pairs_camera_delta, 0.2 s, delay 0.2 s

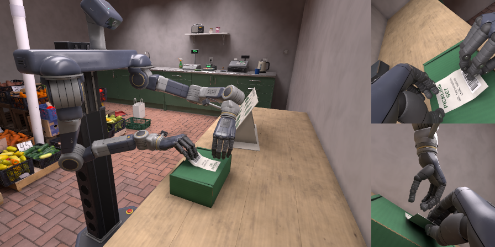R 33 125 800, 74 66 -13, 52 -68 -51, 0, tips 15 41 124, 21 52 125, 4 53 125, -12 50 121, -28 49 110. L 122 113 781, -7 94 34, 35 -29 89, 26, tips 15 -26 124, 21 -67 126, 4 -67 125, -13 -68 122, -28 -70 110. Base. Camera 503, 1 -94 -34

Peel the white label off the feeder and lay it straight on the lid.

R: position x=-1 y=+0 z=+0 rotation rx=+0.0 ry=+0.2 rz=+0.3 thumb thumb_x=-1 thumb_y=+5 thumb_z=-2 index index_x=+0 index_y=-5 index_z=-2 middle middle_x=+0 middle_y=-3 middle_z=-2 ring ring_x=+0 ring_y=+0 ring_z=+0 | L: position x=-11 y=+33 z=-15 rotation rx=-0.1 ry=+0.1 rz=-0.3 thumb thumb_x=+0 thumb_y=+0 thumb_z=+0 index index_x=+0 index_y=+0 index_z=+1 little little_x=+0 little_y=+0 little_z=+0 | base forward=+0 left=+0 turn_left=+0.0
